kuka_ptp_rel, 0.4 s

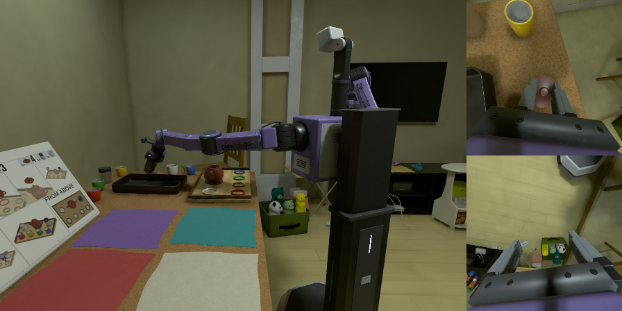R joints 151 0 -45 79 49 -97 -15, 474 -492 259, 0 0 -100, 0 100 0, 94. L joints 76 62 111 38 -91 -71 -140, 599 730 36, 38 35 -86, 68 -74 0, 31. Torso joints 675. Base. Camera -814 782 410, 91 -34 -22, -35 -94 -1

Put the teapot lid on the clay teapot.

L: GRIP(21.4)
